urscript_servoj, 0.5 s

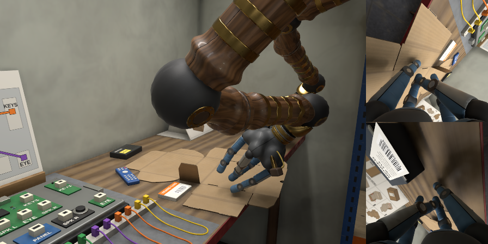R joints -10 73 123 91 -33 -75 129, 694 -507 55, 58 16 -80, -49 85 -19, 0, tips 0 29 159, 32 6 190, -1 38 190, -32 4 190. L joints 32 46 -124 113 -1 -104 8, 512 30 56, 64 23 -73, -12 97 19, 0, tips 0 -25 163, 32 -5 190, -1 -35 190, -32 -4 189. Torso joints 444. Base. Camera 30 726 401, 68 -70 -22, -72 -70 1
servoj([-0.1712, 1.2768, 2.1518, 1.5905, -0.5726, -1.3044, 2.2546]) # right
rq_move(255) # right
set_thumb([0.000, 0.029, 0.159]) # right
set_index([0.032, 0.006, 0.190]) # right
set_middle([-0.001, 0.038, 0.190]) # right
set_ring([-0.032, 0.004, 0.190]) # right
servoj([0.5519, 0.8113, -2.1615, 1.9802, -0.0260, -1.8205, 0.1431]) # left
rq_move(255) # left
set_thumb([0.000, -0.025, 0.163]) # left
set_index([0.032, -0.005, 0.190]) # left
set_middle([-0.001, -0.035, 0.190]) # left
set_ring([-0.032, -0.004, 0.189]) # left
set_torso([0.444])
set_base([0.000, 0.000, 0.0000])

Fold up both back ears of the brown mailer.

servoj([-0.2623, 1.3382, 2.1620, 1.7119, -0.5790, -1.3363, 2.2512]) # right
set_thumb([0.000, 0.031, 0.158]) # right
set_middle([-0.001, 0.036, 0.190]) # right
servoj([0.6600, 0.8841, -2.2134, 2.1055, -0.0079, -1.8405, 0.1338]) # left
set_thumb([0.000, -0.027, 0.161]) # left
set_middle([-0.001, -0.033, 0.189]) # left
set_base([0.000, 0.000, 0.0001])
